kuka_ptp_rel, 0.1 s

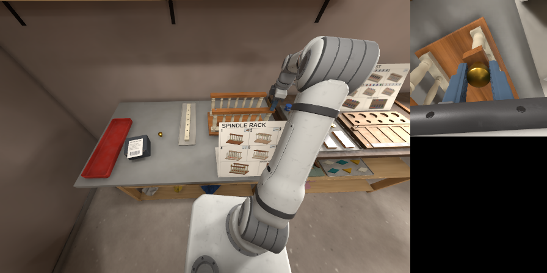R joints 17 30 87 0 63 88, 618 -165 219, 0 0 -100, -97 25 0, 26. Torso joints 482. Base. Camera -1 156 706, 62 5 -79, 8 -100 0

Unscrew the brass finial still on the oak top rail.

PTP_REL {A1 0.01, A2 0.02, A3 -0.04, A4 0.03, A5 0.04, A6 -11.72}
GRIP(0.4)
